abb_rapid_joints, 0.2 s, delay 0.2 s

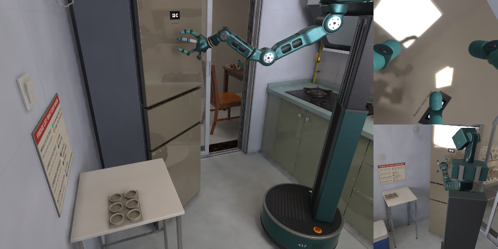R joints -18 55 69 -17 -67 -3, 826 195 1395, 97 20 15, -20 25 95, 88, tips 0 -54 153, 45 26 153, -45 26 153. Torso joints 839. Base. Camera 333 1501 1529, 31 -85 -42, -94 -33 -2
MoveAbsJ [-17.9,55.2,69.5,-17.2,-66.7,-2.7], vmax, fine, tool0;
g_MoveTo 88.2;
Set_thumb [0.0,-54.0,152.7];
Set_index [44.7,25.8,152.9];
Set_middle [-44.6,25.8,153.0];
Set_torso [838.8];
Set_base [0.0,0.0,0.0];

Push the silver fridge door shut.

MoveAbsJ [-20.9,49.6,81.9,-19.2,-73.7,-2.6], vmax, fine, tool0;
g_MoveTo 140.9;
Set_thumb [0.0,-79.6,152.7];
Set_index [71.2,40.9,152.2];
Set_middle [-71.2,40.8,152.2];
Set_base [0.1,0.0,0.0];
